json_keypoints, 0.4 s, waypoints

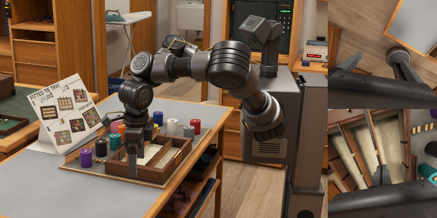R 548 -118 101, 0 1 -100, 97 -25 0, 4. L 449 473 304, 0 0 -100, 0 -100 0, 110. Base. Camera 227 1646 894, 12 -93 -34, -99 -12 0
{"right": {"points": [547.8, -119.0, 220.7, 536.3, -115.1, 100.7, 559.3, -121.0, 100.7]}, "left": {"points": [449.5, 473.2, 423.8, 449.5, 408.1, 303.9, 449.4, 538.1, 303.8]}, "base": [0.0, 0.0, 0.000]}

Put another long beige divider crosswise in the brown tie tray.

{"right": {"points": [547.8, -119.2, 188.8, 538.3, -115.8, 68.8, 557.7, -120.8, 68.8]}, "left": {"points": [449.3, 473.4, 423.8, 449.3, 408.4, 303.8, 449.3, 538.4, 303.8]}}
